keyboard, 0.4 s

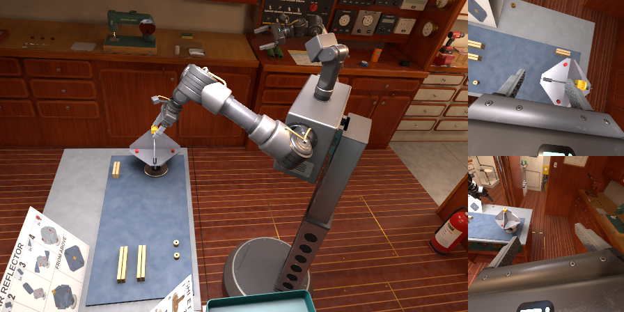R 206 601 1645, -93 35 -12, -24 -34 91, 110. L -225 841 1116, -52 85 -9, -17 0 99, 80. Base. Camera 2018, 8 64 76, 99 -13 0

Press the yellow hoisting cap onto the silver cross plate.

L> d1 r1 s7
